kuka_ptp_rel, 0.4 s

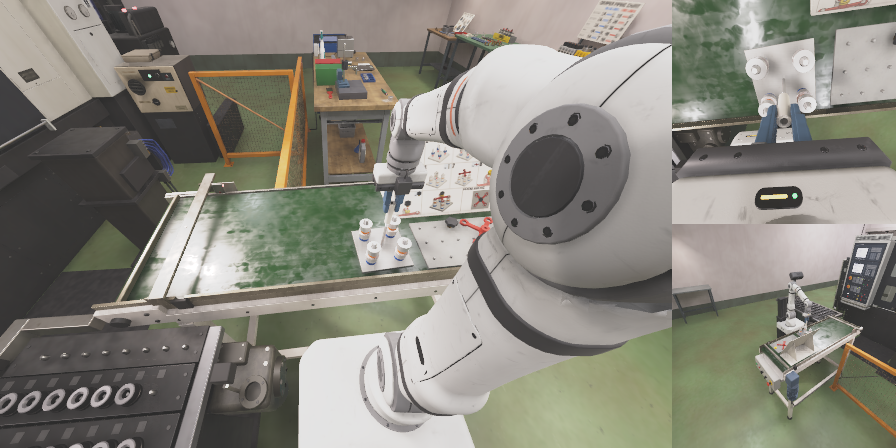R joints 7 -5 120 0 65 -6, 411 -44 190, -1 0 -100, -1 -100 0, 17. Torso joints 517. Base. Head -6 48. Camera 2 142 597, 66 -7 -74, -10 -100 0

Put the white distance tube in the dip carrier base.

PTP_REL {A1 -0.01, A2 2.16, A3 3.89, A4 -0.01, A5 -6.05, A6 0.03}
GRIP(0.4)
